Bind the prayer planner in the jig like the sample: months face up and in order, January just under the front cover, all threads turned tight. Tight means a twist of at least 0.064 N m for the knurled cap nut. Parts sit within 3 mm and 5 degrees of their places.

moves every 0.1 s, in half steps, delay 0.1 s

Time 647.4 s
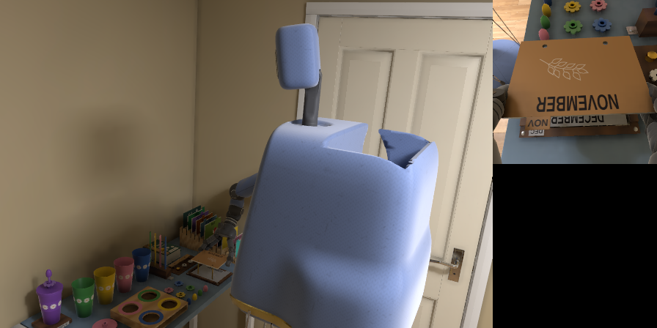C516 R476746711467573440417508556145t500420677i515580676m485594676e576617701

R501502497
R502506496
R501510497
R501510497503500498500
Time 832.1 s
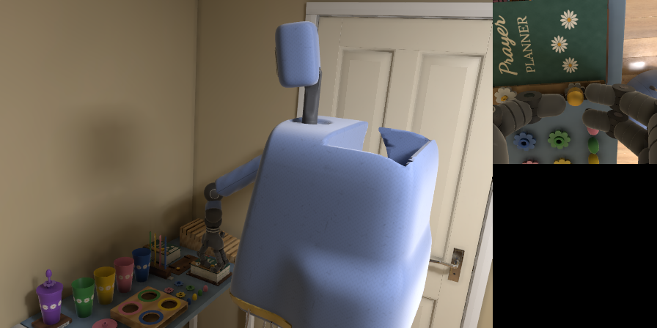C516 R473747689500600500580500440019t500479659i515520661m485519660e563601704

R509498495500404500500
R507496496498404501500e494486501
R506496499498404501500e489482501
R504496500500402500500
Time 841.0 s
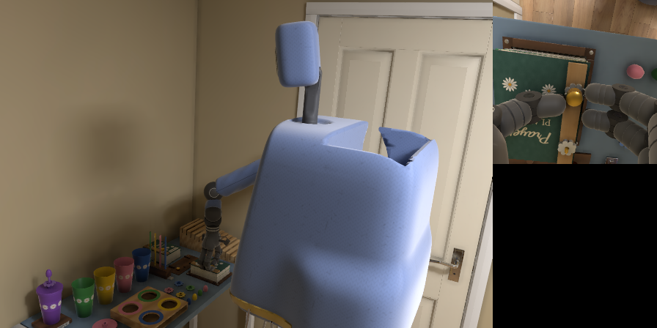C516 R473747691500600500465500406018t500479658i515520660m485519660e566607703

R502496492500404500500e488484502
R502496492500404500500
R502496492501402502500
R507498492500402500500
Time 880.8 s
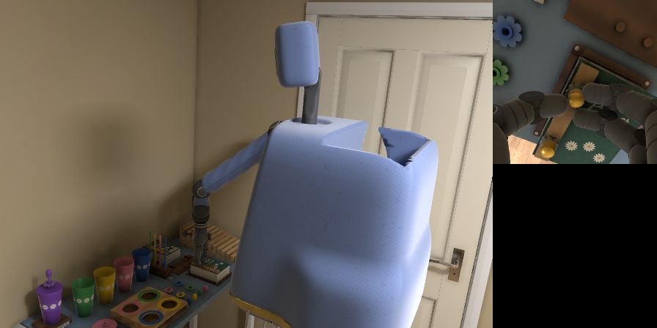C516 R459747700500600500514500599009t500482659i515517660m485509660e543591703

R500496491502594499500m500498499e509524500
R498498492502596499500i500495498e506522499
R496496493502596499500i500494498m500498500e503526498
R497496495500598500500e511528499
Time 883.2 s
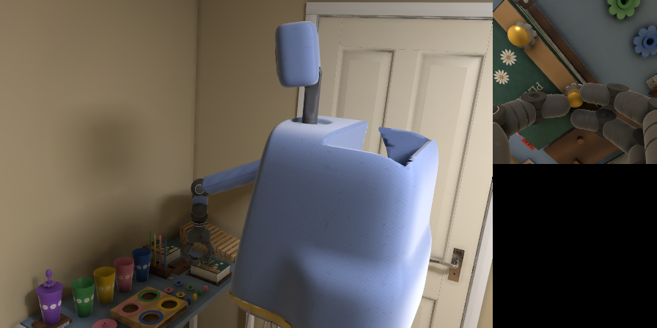C516 R457747702500600500402500479005t500484658i515514660m485507659e556618700

R502496495500596500500
R503496494502596499500
R502496492502596499500e502516496
R501496493500596500500
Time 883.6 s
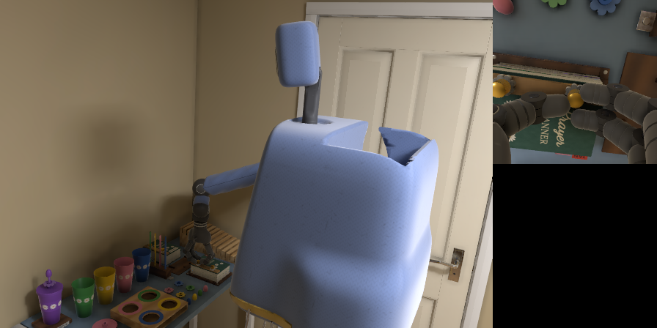C516 R458747702500600500414500550005t500484658i515514660m485507659e559622700

R501496493500594500500
R500496491500592500500
R499496494500564500500
R500496496500526500500
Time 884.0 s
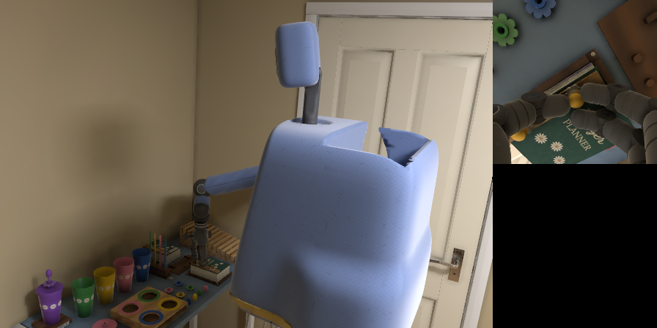C516 R459747700500600500469500595004t500484658i515515660m485507659e561625699

hold
hold
R498496497500498500500t500503499i500497499
R498496497500494500500t500501500i500499500
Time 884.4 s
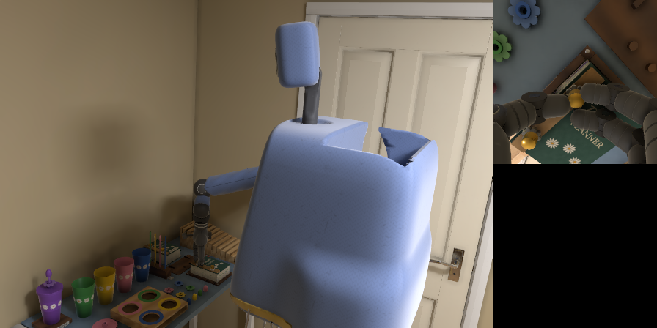C516 R459747700500600500480500598004t500484658i515515660m485507659e561626699

R499494498500492500500t500499500i500501500m500501500
R499494498500486500500t500497500i500502500m500503500e492490502
R497496499500454500500t500496499i500503499m500504500
R497496502500422500500t500495500i500505499m500508500
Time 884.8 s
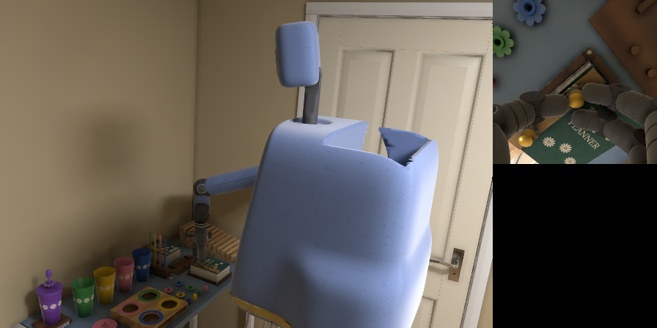C516 R459747700500600500469500595009t500482659i515517661m485508658e561625699

R498498501500408500500t500496500i500503500m500510501
R497496502501404502500t500499500i500501500
R497496502501404502500t500501500m500505501e486486503
R497496499500404500500
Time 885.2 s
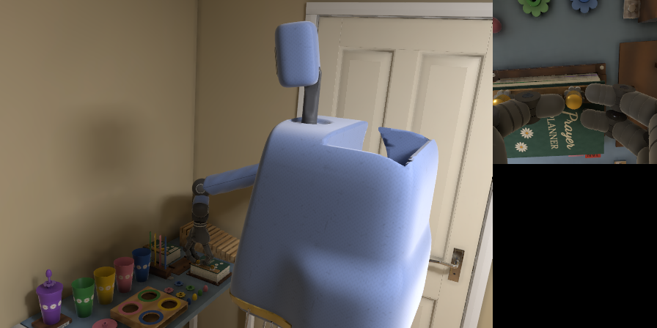C516 R458747701500600500415500553019t500478658i515520660m485518659e559622699

R495496498500404500500
R496496498500404500500e483484503
R494496497501406502500
R495496496501406502500
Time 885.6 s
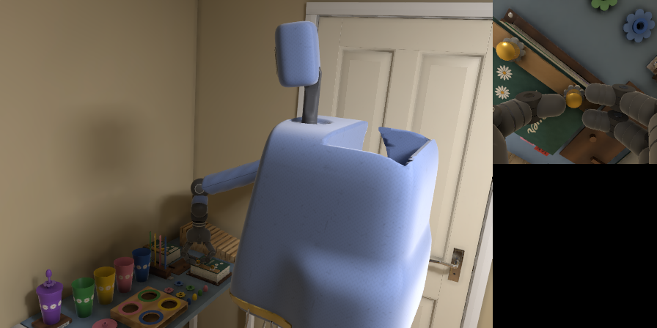C516 R456747702500600500402500482018t500479658i515520660m485519660e556619700

R496496493500404500500
R496496493500404500500e483482503
R498498492500404500500e483482503
R498496492500404500500e488484502
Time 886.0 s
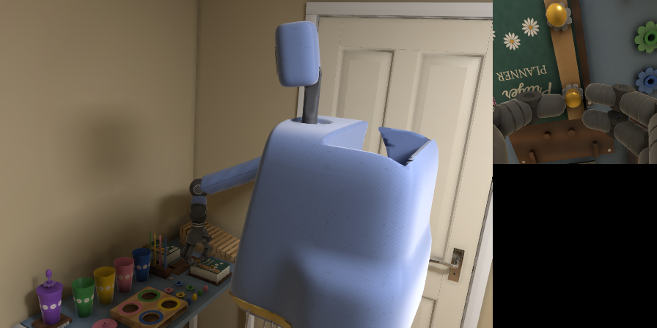C516 R455747701500600500439500421018t500479658i515520660m485519660e554615701

R501496493501406502500e488486502
R501496493500406500500
R502494492500402500500
R501496490498400501500
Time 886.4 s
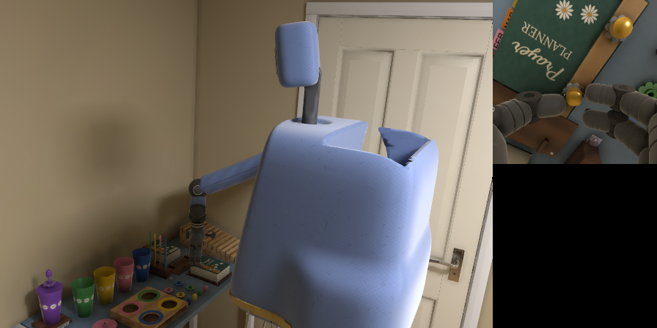C516 R455747700500600500498500400018t500479658i515520660m485519660e551611702

R504496491498402501500e492482502
R505496493501404502500e488478502
R505496493501404502500
R506496494500406500500
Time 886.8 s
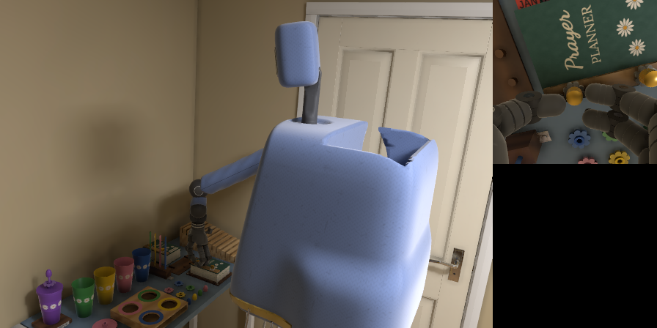C516 R456747698500600500574500433018t500479658i515520660m485519660e550606702

R506496494500406500500
R507498496500404500500e489480501
R508498498498404501500e489478501
R506496499498404501500e494480501
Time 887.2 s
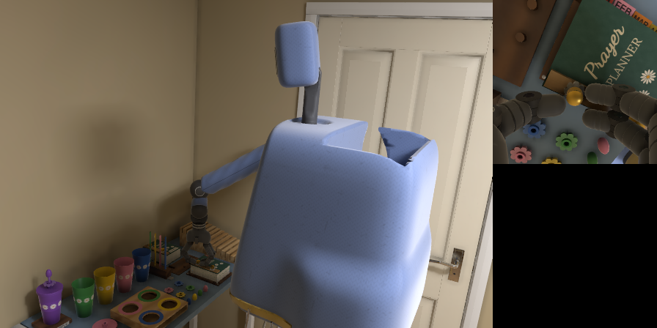C516 R457747698500600500600500499018t500479658i515520660m485519660e548602703

R506496499501404502500
R506496499501406502500
R505494502500406500500e484476500
R505496502500404500500
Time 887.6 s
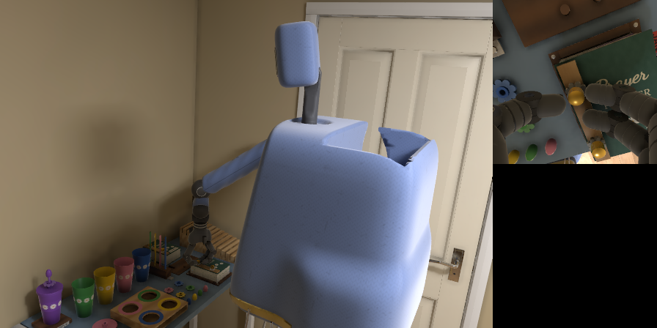C516 R458747698500600500581500559018t500479658i515520660m485519660e547597703

R502496503500404500500
R504496502500410500500
R503496501500442500500
R502496499500478500500
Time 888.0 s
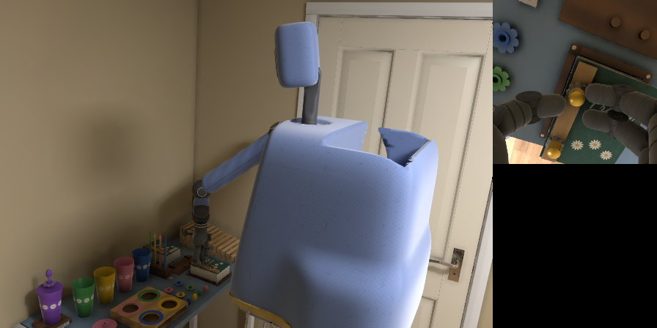C516 R459747700500600500516500599018t500479658i515520660m485519660e544592703

hold
hold
Rt500504500i500497500m500497500
R499498498t500506500i500495500m500496500
Ri500495500m500496500
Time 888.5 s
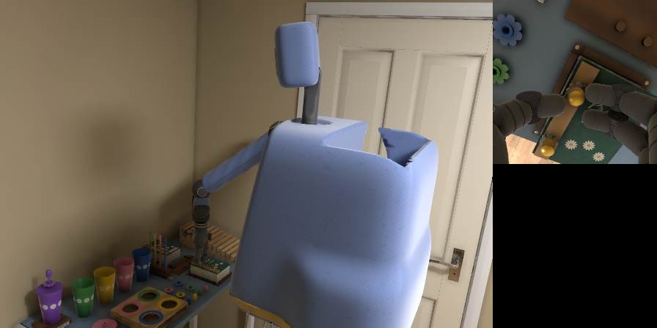C516 R459747700500600500512500599017t500480658i515519660m485519660e543591703

Rt500504500i500495500m500496500
Rt500498500i500501500m500496501
Rm500496501
Rm500495500
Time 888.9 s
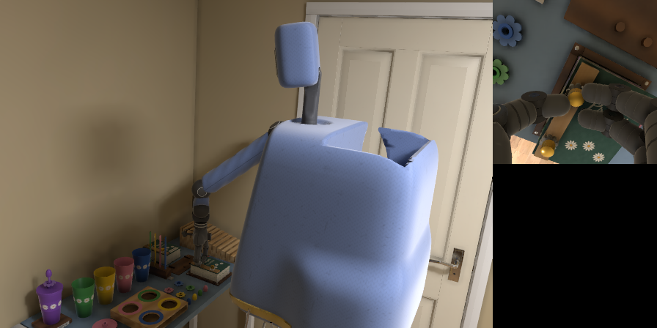C516 R459747700500600500512500599009t500484659i515516661m485514660e543592703

R501498497500506500500m500494500
R499498494500542500500t500502499i500498499m500499499
R498496492500578500500t500504499i500496499m500499499e509520500
R498496492500594500500t500506498i500495498m500499498e509522500
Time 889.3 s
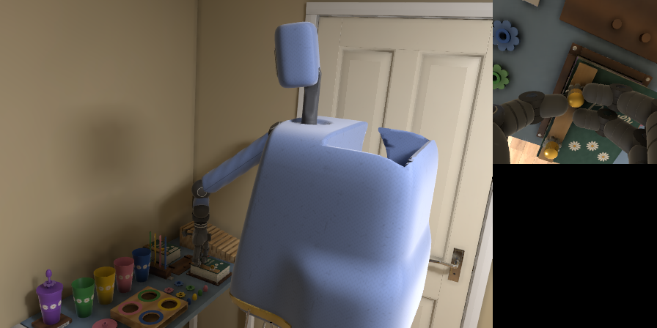C516 R458747700500600500526500597009t500482658i515517660m485508660e544593703

R498496492502596499500m500498498
R499496494502596499500t500504498i500495498m500498499
R497496495500596500500
R497496495500596500500t500504498m500499500
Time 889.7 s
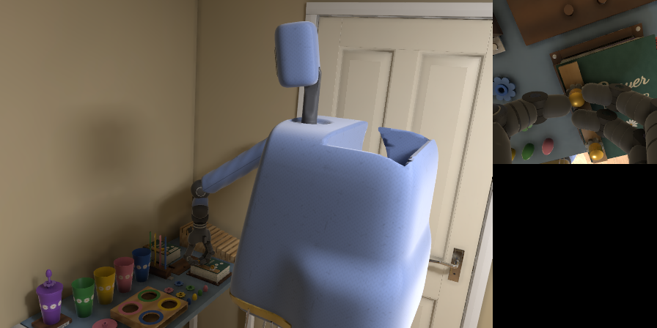C516 R458747699500600500583500555005t500485658i515516660m485507658e546598703

R495496496502596499500i500495498m500499500e501524497
R495498496502596499500
R494496497500598500500
R495496498500598500500
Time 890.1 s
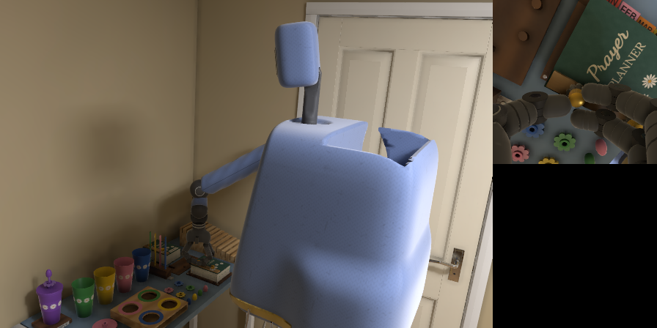C516 R457747698500600500599500485004t500485658i515516660m485506658e548603703

R495496498502596499500e502520496
R495496498502596499500
R496496500500596500500
R497496502500596500500e502522496
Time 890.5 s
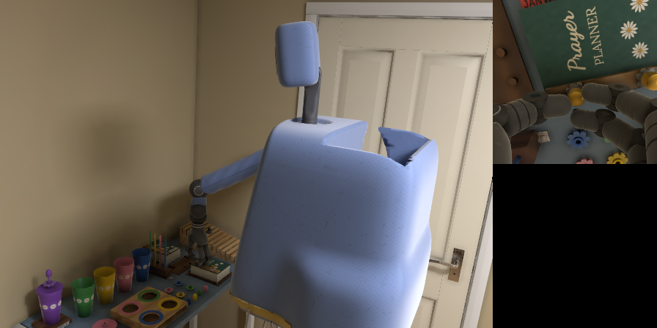C516 R456747699500600500562500422004t500485658i515516660m485506658e550607702

R498496501500596500500
R498496501502596499500
R499496503502596499500
R498496501500596500500e502518496
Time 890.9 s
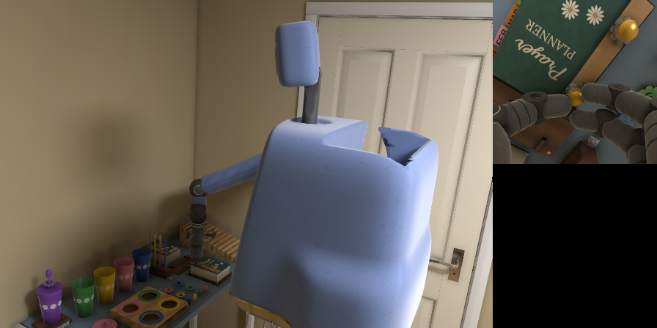C516 R455747700500600500494500400004t500485658i515516660m485506658e552612702

R501496502500598500500
R501496502500598500500
R502496499502596499500
R502496499501596497500e502516496
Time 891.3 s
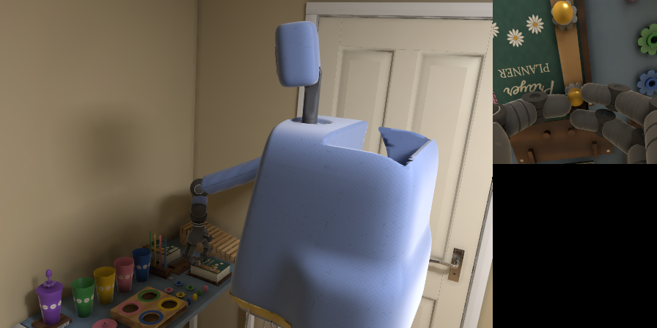C516 R456747702500600500428500431004t500485658i515515660m485506658e555616701

R502496499500596500500
R502496496500596500500
R502496496500596500500e504518495
R502496495500596500500
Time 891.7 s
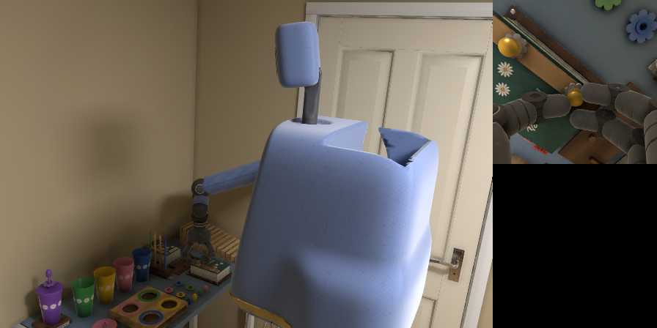C516 R457747702500600500400500497004t500484658i515515660m485506658e557619700

R502496495502598499500
R502496492502598499500
R502496492500596500500e502514496
R501496493500594500500
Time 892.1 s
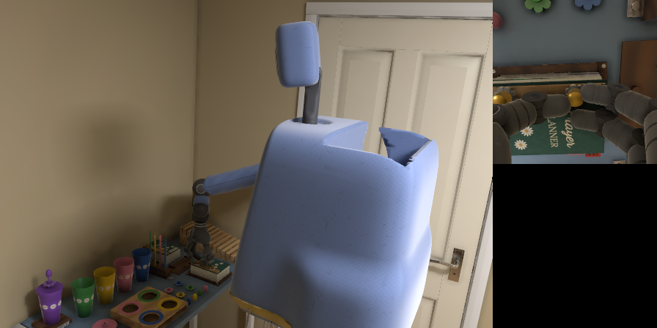C516 R458747702500600500425500566004t500484658i515515660m485506658e560623699

R501496493500592500500
R499496494500564500500
R498496497500526500500
hold
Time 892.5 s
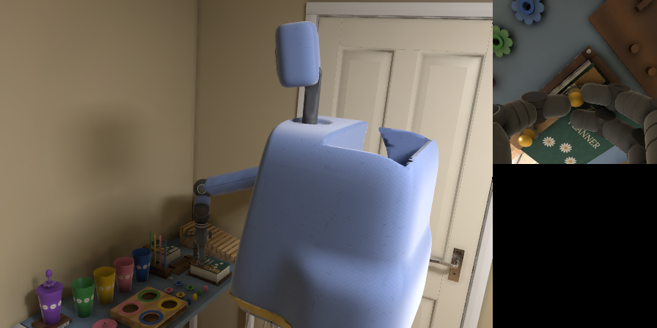C516 R459747700500600500478500597004t500484658i515515660m485506658e561626699

hold
R496496498500496500500t500503499i500497499
R496494498500494500500t500501500i500499500
R497494499500492500500t500499500i500501500m500501500
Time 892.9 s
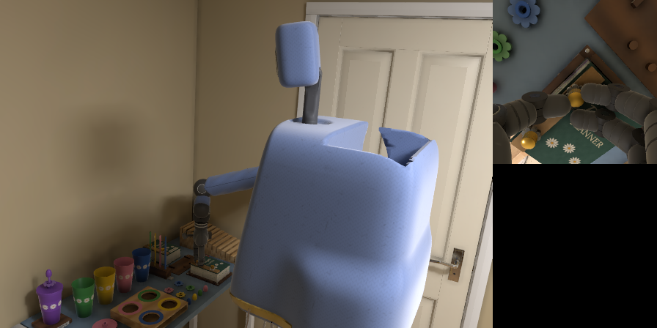C516 R459747700500600500480500598004t500484658i515515660m485506658e561626698

R497494499500486500500t500498500i500502500m500503500
R497496499500454500500t500497499i500504499m500504500
R497496502500420500500t500495500i500505500m500508501e486484503
R497496502501408502500t500495500i500503500m500510501
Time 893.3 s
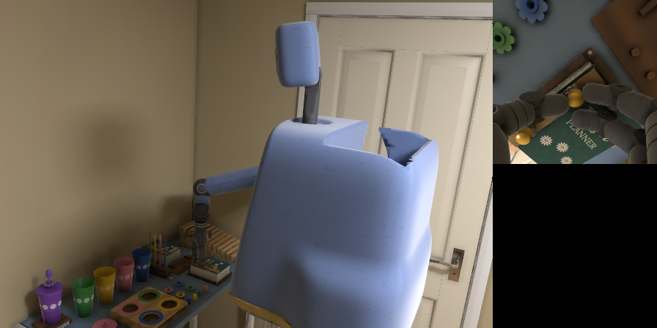C516 R459747701500600500463500593009t500482659i515518660m485508658e561625699

R497496502501406502500t500498500i500501500
R497496502500406500500i500499500m500505501
R496496500500406500500t500501500m500503501e484484504
R495496498501404502500
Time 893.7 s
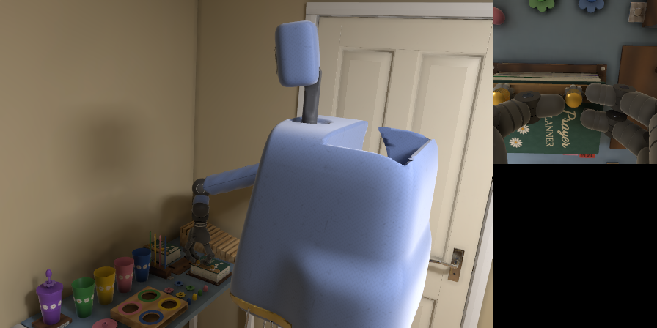C516 R458747702500600500411500546019t500478658i515520660m485518659e559622700

R494496497501404502500
R495496496500406500500
R497496495500406500500e483482503
R495496496500406500500
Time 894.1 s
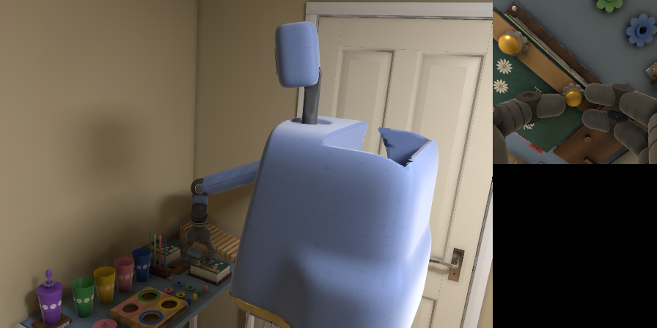C516 R456747702500600500401500483019t500479659i515520660m485519660e556618700

R494496494500404500500
R498498492500404500500
R501496493501402502500e488484502
R501496493501402502500
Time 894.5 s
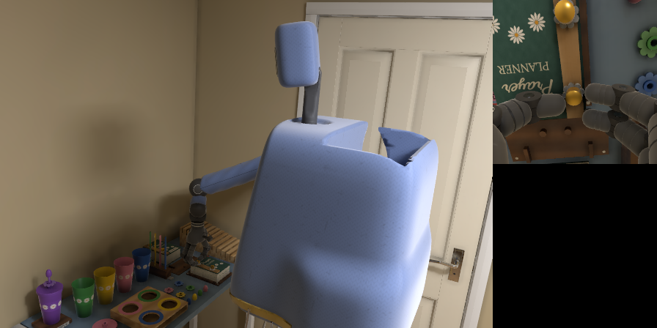C516 R455747701500600500445500416019t500479659i515519660m485519660e553615701

R501494493500402500500
R501496490500400500500
R500496491498406501500e488482502
R503498494498440501500e489488501
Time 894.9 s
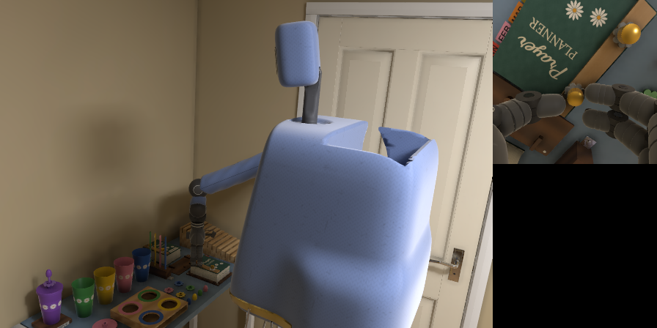C516 R455747700500600500518500402019t500479659i515519660m485519660e551611702

R502496496500478500500
hold
hold
Rt500504500i500497500m500497500
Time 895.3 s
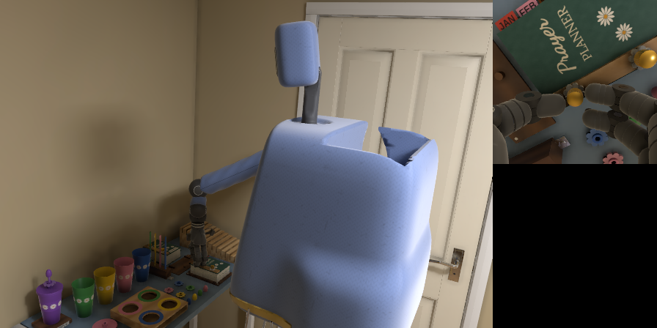C516 R455747699500600500544500410019t500479659i515519660m485519660e550608702

R499496498t500505500i500495500m500495500
Rt500505500i500495500
Rt500504500i500495500m500495500
Rt500498500i500500499m500495500
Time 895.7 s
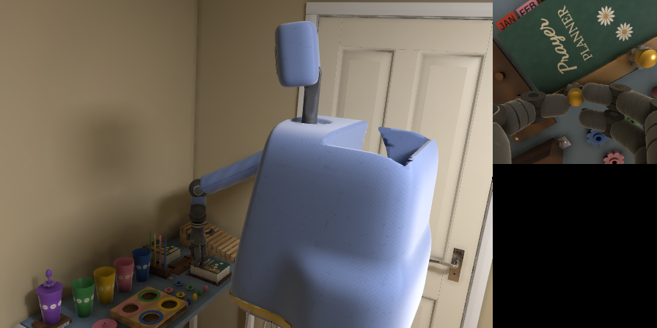C516 R455747699500600500544500410011t500483659i515516661m485515660e550609702

Rm500495500
Rm500495500
Rt500501500m500501500
Rt500505498i500496499m500499499
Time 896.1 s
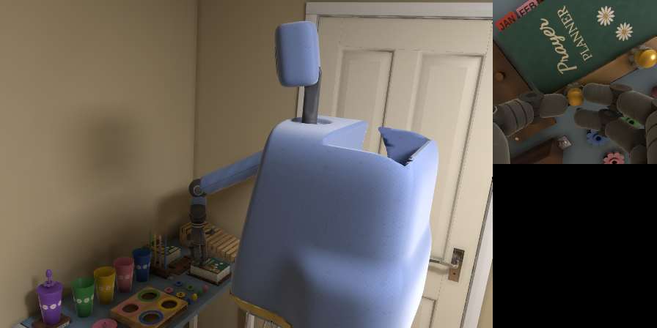C516 R455747699500600500544500410010t500481659i515517660m485509660e550609702

Rt500509496i500493497m500496497
Rt500508496i500492497m500494497
Rt500504498i500495498m500498499
Rt500506497i500493497m500498499
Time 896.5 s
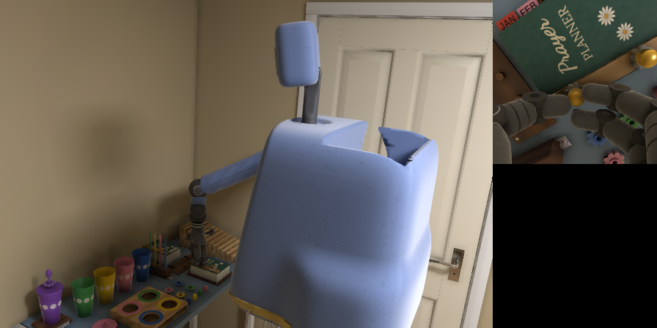C516 R455747700500600500544500410004t500484658i515516660m485507658e550609702

Rm500499500
R501498497i500492497
Rt500507497m500498500
R500496496501504502500i500491496
R499496498500536500500t500507496m500498499
R500498500502574499500t500509495i500489495m500498499
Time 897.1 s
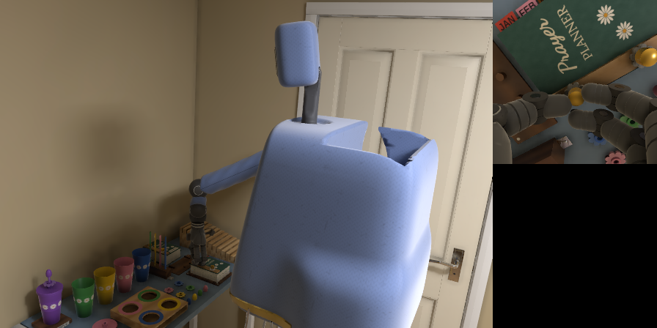C516 R455747700500600500539500408002t500485658i515516660m485504657e551609702

R499498503502592499500t500510495i500488495m500497499
R501496502500598500500t500510495m500497499e505518497
R501496502500598500500
R501496502502596499500
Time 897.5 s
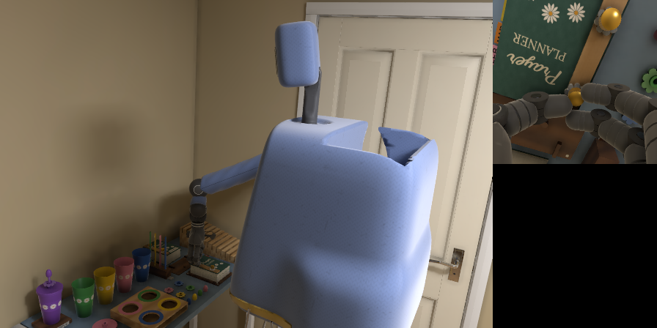C516 R455747701500600500471500404000t500486658i515515660m485501656e552612701

R503496501502596499500
R503496501500598500500e507518496
R504496500500598500500
R503496498502598499500
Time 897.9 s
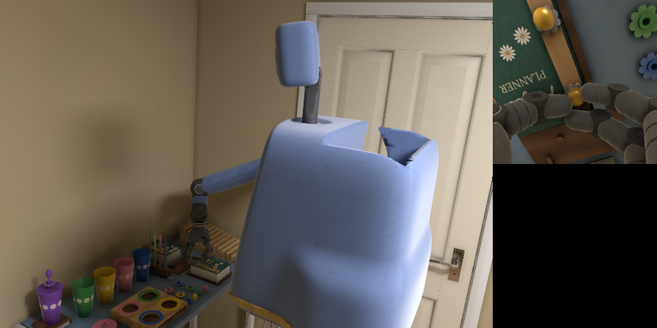C516 R456747702500600500414500449000t500486658i515515660m485501656e555616701

R503496498502596499500
R502496496500596500500e502518496
R502496496500598500500
R502496496500598500500
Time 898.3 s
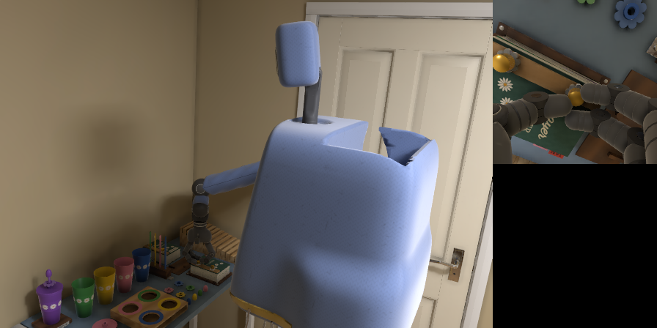C516 R458747702500600500402500519000t500486658i515515660m485501656e558620700

R502496495500584500500
R500496496502548499500
hold
R496496498499504498500
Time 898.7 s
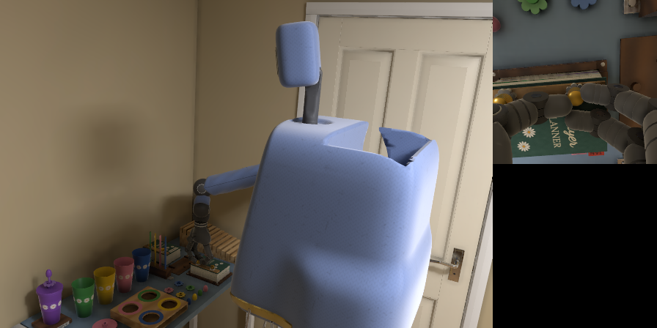C516 R459747702500600500422499562000t500486658i515515660m485501656e560623699

hold
hold
R495496496500514500500e493500499
R497496495500526500500
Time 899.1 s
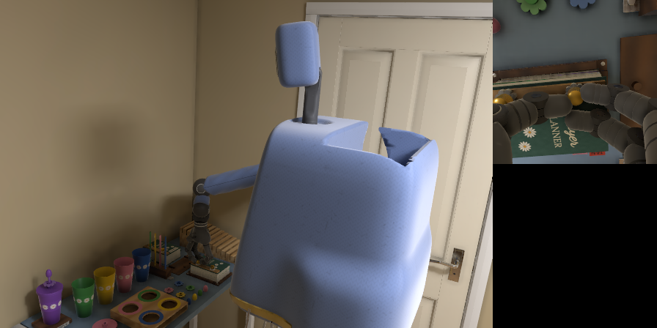C516 R459747702500600500423500563000t500486658i515515660m485501656e560623699

R497496495502518499500
hold
R495496496500502500500
Ri500488494
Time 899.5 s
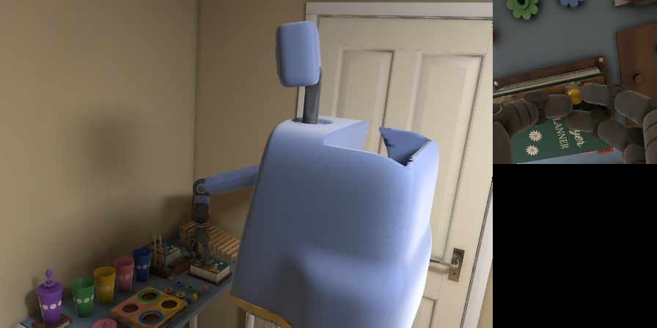C516 R459747702500600500431500572000t500486658i515515660m485501656e560623699

R495496496500502500500
R495496496500514500500
R496496493502524499500
R494496494502518499500
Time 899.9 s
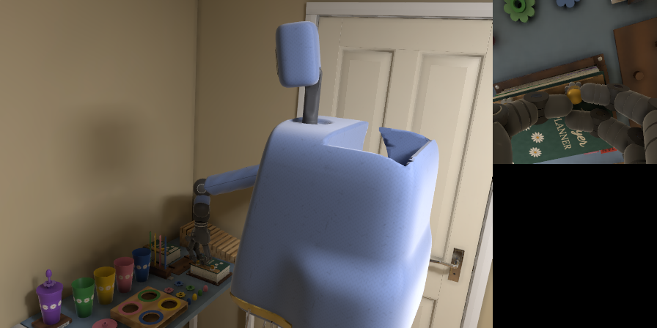C516 R459747702500600500436500577000t500486658i515514660m485501656e560623699

hold
R495496496
hold
Rt500507496i500491495
Rt500502499i500497499
R495494496t500499500i500501500m500501500
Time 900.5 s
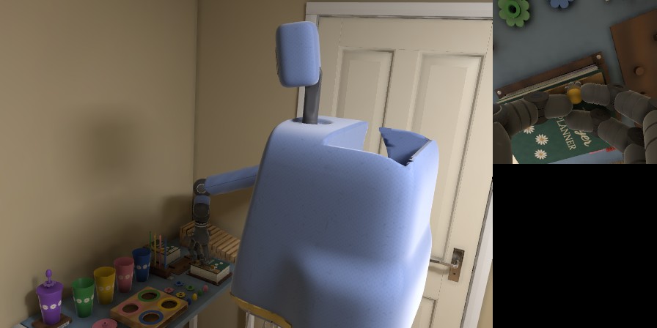C516 R459747702500600500440500580000t500486658i515515660m485501656e560624699

R495492496t500498500i500502500m500502500
R495490496t500497499i500503499m500504500
R496476498t500497499i500504499m500505500
R499460498t500489501i500511500m500518502
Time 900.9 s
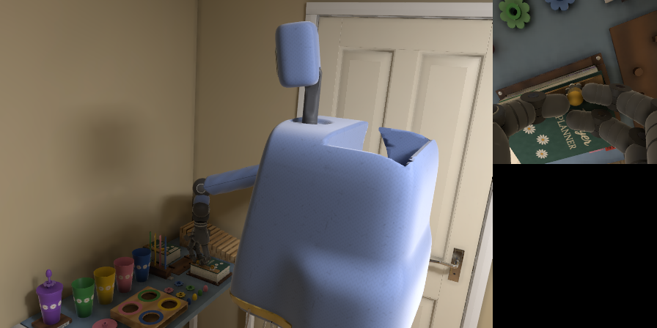C516 R458746701500600500440500580005t500482659i515517660m485502656e560624699

R503440498500494500500t500482501i500518503m500521503
R502424496500488500500t500482507i500523515m500532514e505452513
R506420494500482500500t500479516i500520516m500531520e504438516
R508420493500478500500t500477515i500522512m500525514e507448512
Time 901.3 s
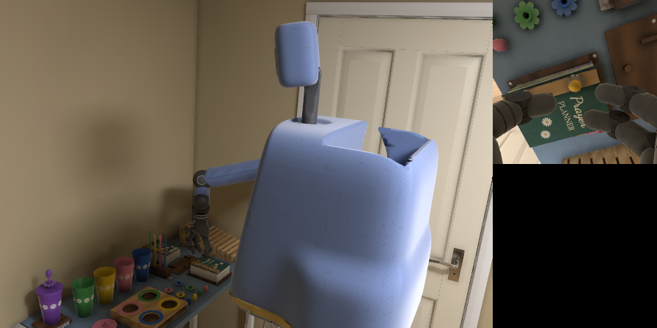C516 R459737701500600500438500578035t500469660i515531662m485520659e562617701

R515420489499474498500i500512505m500514506
R523418484499470498500t500492503m500510502
R530428480500474500500e527458508
R536442478499480498500e530446508
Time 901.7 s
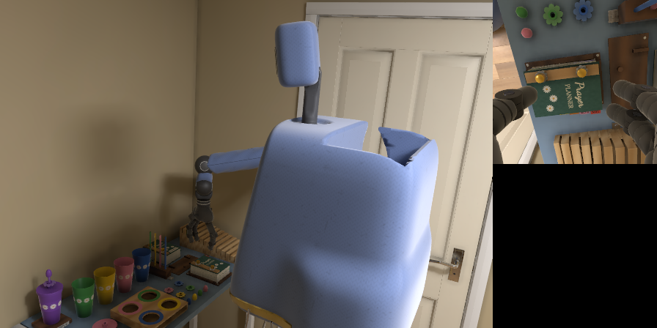C516 R462717699500600501423499563088t500443677i515555678m485552677e567607703

R527462482499486498500e515458505
hold
hold
hold
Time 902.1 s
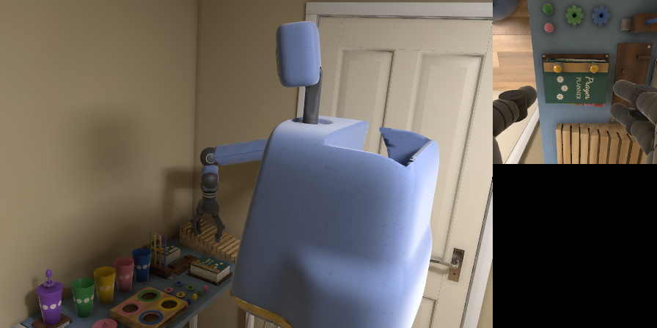C516 R467709696500600501416499554090t500443677i515555678m485555678e571598705

R501496497
hold
hold
R502496496
